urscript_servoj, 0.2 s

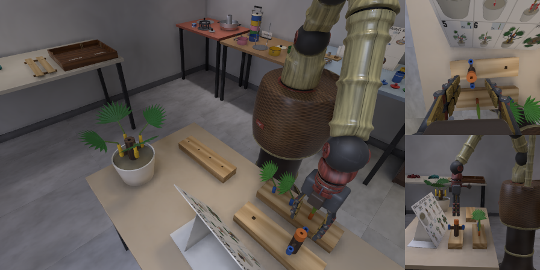R joints -55 30 33 81 0 36 36, 382 502 214, 0 0 -100, 32 -95 0, 62. Torso joints 318. Camera 797 706 827, -30 -71 -64, -92 39 0
servoj([-0.9585, 0.5232, 0.5787, 1.4153, -0.0018, 0.6196, 0.6344])
rq_move(135)
set_torso([0.318])

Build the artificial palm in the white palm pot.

servoj([-0.9602, 0.5329, 0.5823, 1.4098, 0.0114, 0.6071, 0.6120])
